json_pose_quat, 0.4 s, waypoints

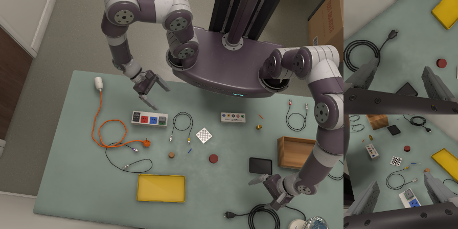R 225 -234 250, 25 71 -65, 97 -23 12, 94. L 499 245 191, 26 -31 -92, -69 -72 5, 94. Base. Camera 579 -98 1175, -30 -8 -95, -25 97 0
{"right": {"position": [0.225, -0.234, 0.250], "rotation": [0.212, -0.698, -0.583, -0.359], "gripper": 0.094}, "left": {"position": [0.499, 0.245, 0.191], "rotation": [0.099, 0.911, -0.357, 0.179], "gripper": 0.094}, "base": [0.000, 0.000, 0.000]}

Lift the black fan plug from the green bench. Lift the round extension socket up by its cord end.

{"right": {"position": [0.189, -0.280, 0.214], "rotation": [0.217, -0.553, -0.750, -0.291]}, "left": {"position": [0.527, 0.239, 0.173], "rotation": [0.100, 0.880, -0.419, 0.198]}}
